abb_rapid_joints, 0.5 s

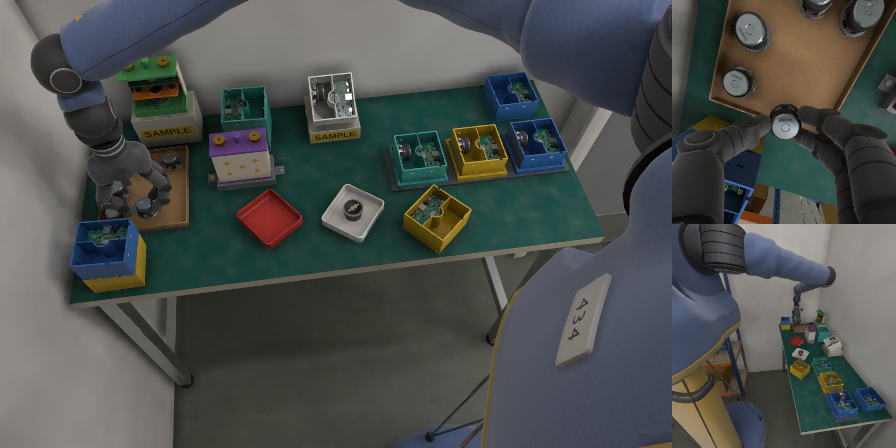R joints 76 40 -99 77 -70 -7 -96, 848 -349 75, 1 -1 -100, -74 -67 0, 29, tips 0 -27 177, 15 25 178, -15 24 178. Torso joints 891. Base. Camera 286 126 980, 15 -50 -85, -96 -27 -1
MoveAbsJ [76.3,40.3,-98.7,76.6,-70.1,-7.1,-95.9], vmax, fine, tool0;
g_MoveTo 28.6;
Set_thumb [0.0,-26.5,176.5];
Set_index [15.2,24.6,178.0];
Set_middle [-15.2,24.5,178.1];
Set_torso [890.7];
Set_base [0.0,0.0,0.0];

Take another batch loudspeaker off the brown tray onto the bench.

MoveAbsJ [71.6,44.2,-91.1,86.0,-74.6,-12.7,-41.0], vmax, fine, tool0;
g_MoveTo 13.4;
Set_thumb [0.0,-16.5,173.5];
Set_index [15.2,17.6,176.0];
Set_middle [-15.2,15.4,175.2];
Set_torso [892.3];
